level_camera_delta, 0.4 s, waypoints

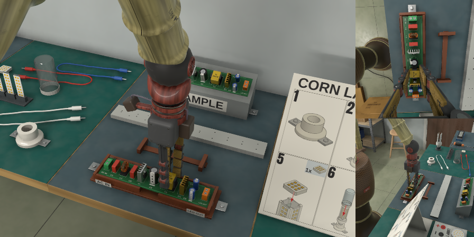R -7 607 560, 0 100 0, 35 0 94, 29. Camera 1520, 1 63 78, 100 -2 0

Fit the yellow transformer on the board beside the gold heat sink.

R500500500500500500515
